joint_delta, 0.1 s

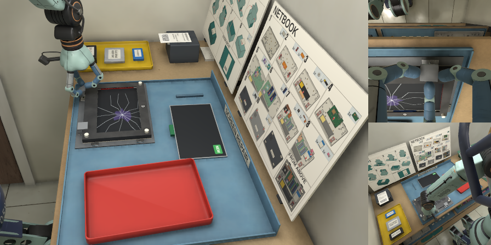R joints -45 11 122 -19 38 6, 283 275 43, 8 0 -100, 59 80 5, 22, tips 0 -25 133, 17 14 131, -9 5 126. Torso joints 149. Base. Camera 297 -645 662, 25 73 -64, 96 -28 6

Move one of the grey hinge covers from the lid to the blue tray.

R528481502508511481486t500510494i493488494m498501504
